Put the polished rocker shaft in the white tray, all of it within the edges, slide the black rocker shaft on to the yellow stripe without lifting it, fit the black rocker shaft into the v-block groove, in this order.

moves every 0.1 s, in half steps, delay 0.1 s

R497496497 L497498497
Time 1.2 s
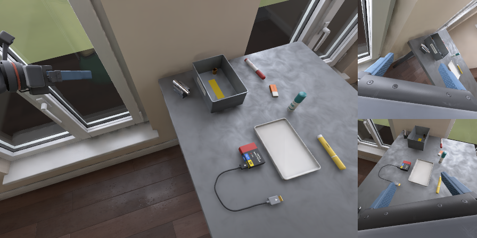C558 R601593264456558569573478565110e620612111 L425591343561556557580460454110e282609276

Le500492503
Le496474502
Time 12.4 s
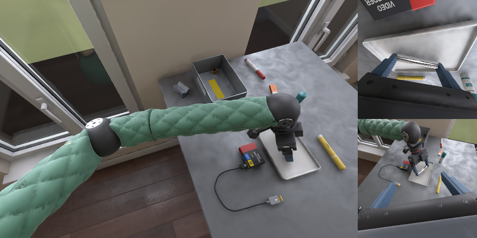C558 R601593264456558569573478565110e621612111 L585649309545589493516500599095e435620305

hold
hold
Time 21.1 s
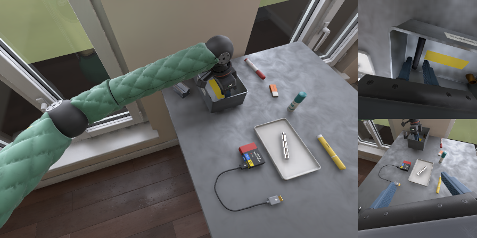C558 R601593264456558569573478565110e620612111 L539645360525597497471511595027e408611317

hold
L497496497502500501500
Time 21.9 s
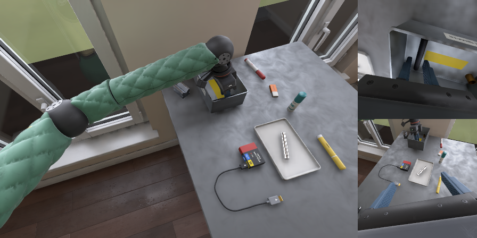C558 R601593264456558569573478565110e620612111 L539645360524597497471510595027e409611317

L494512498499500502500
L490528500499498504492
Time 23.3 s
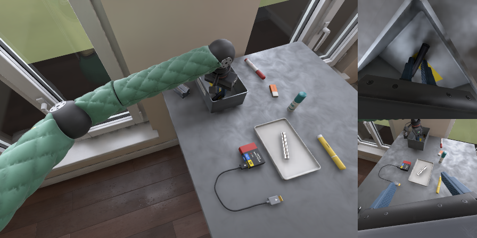C558 R601593264456558569573478565110e620612111 L535650368513599508415507553019e412612316

L493498512497460500500
L491496511497462500500
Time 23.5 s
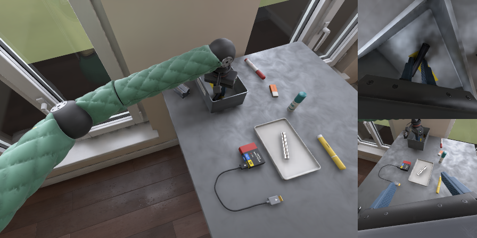C558 R601593264456558569573478565110e620612111 L535650370512599508409507540019e412611316

L491498511496462499500
L494496511496462499500
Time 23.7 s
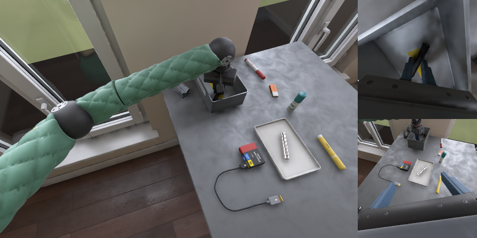C558 R601593264456558569573478565110e620612111 L534650371510599508404508526019e413611316

L494496511497460500500
L492496509497460500500
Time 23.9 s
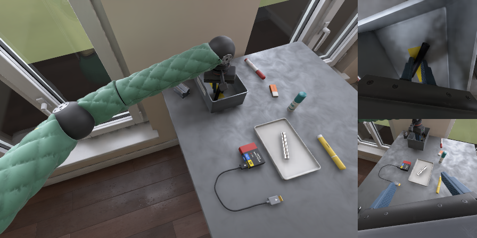C558 R601593264456558569573478565110e620612111 L534650372510599508402508516019e414612316

L492498509497460500500
L494498511497462500500
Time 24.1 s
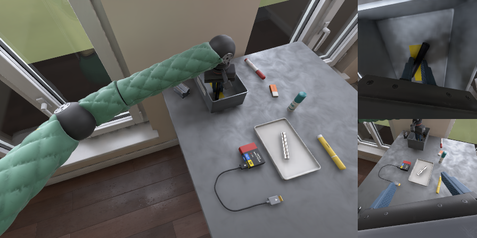C558 R601593264456558569573478565110e620612111 L533650374508599508400508497020e415612315

L494496511497462500500e528492494
L491496511497462500500
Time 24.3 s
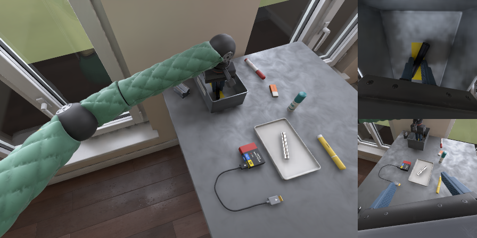C558 R601593264456558569573478565110e620612111 L533651375506599508402508483019e416612315

L491496511497462500500
L492498509497466500500
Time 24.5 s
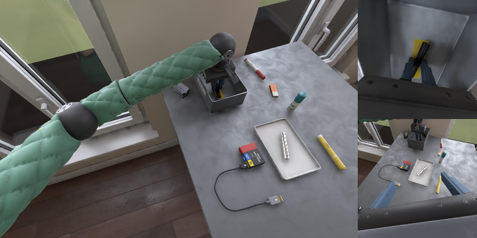C558 R601593264456558569573478565110e620612111 L532650376505600508405507469020e417612315

L495496506499474502500
L497496503500482500521
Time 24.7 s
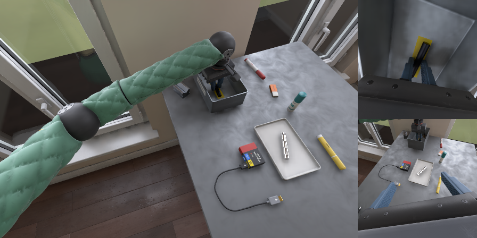C558 R601593264456558569573478565110e620612111 L532651377504600507409506460020e418612314

L497496500500490500500
hold
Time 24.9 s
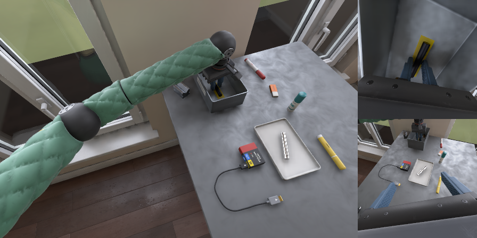C558 R601593264456558569573478565110e620612111 L532651378503600507411506455041e419612314

hold
L498496496
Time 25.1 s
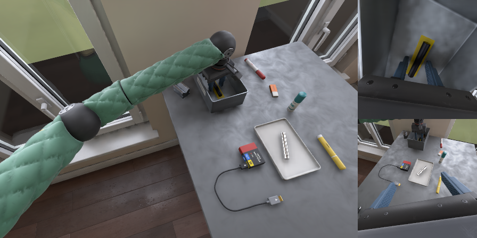C558 R601593264456558569573478565110e620612111 L532651378503600507411506455041e419612314

L503496487497506500500
L505496475496510502500
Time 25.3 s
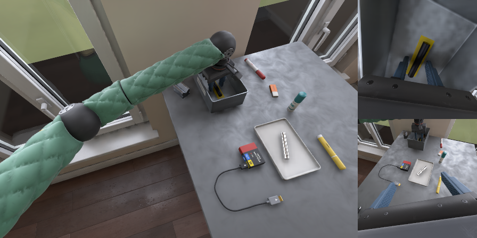C558 R601593264456558569573478565110e620612111 L532650377503600507410506457041e419612314

L510496462492516504500
L512498453492518504500
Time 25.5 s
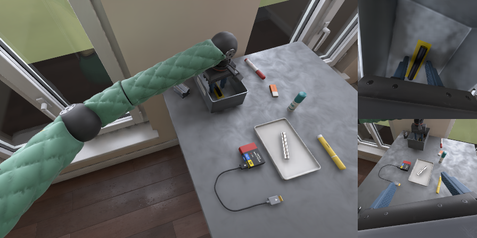C558 R601593264456558569573478565110e620612111 L533651373502600504408503462041e420612314

L510498459492516504500
L506498471495512503500
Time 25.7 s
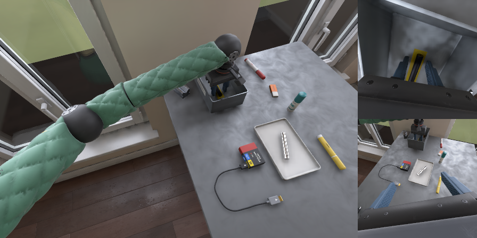C558 R601593264456558569573478565110e620612111 L535651368501600501405501467041e421613313

L501496486
hold
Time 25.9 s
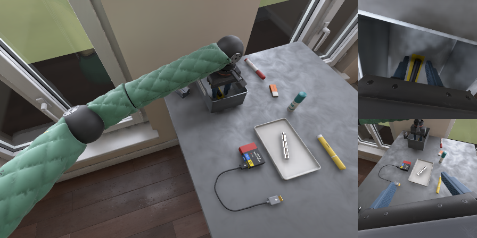C558 R601593264456558569573478565110e620612111 L535651367500600500405500470041e421613313

hold
hold
L498496499500502500500
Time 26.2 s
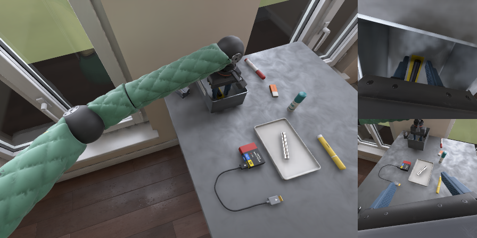C558 R601593264456558569573478565110e620612111 L535651367500600500405500470041e421613313

L497498500500504500460
hold
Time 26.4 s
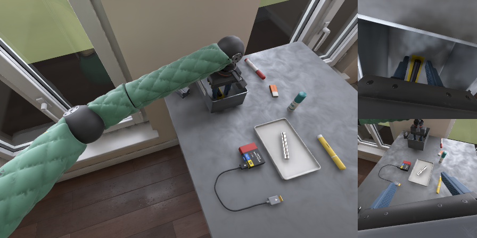C558 R601593264456558569573478565110e620612111 L535651367500600500404500471038e421613313

hold
hold
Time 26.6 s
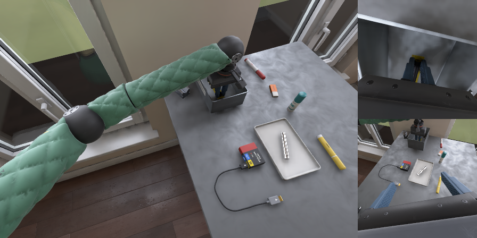C558 R601593264456558569573478565110e620612111 L535651367500600500404500471016e421613313

L497494497
L497478497500498497500e512486502
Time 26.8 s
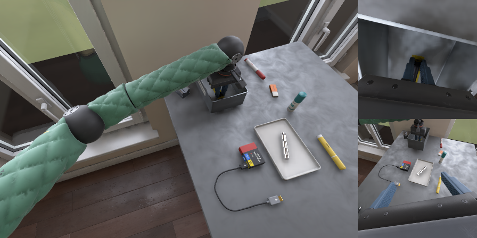C558 R601593264456558569573478565110e620612111 L535651367500600500404500471015e421613313

L498456499501494496500
L494428501505492494500
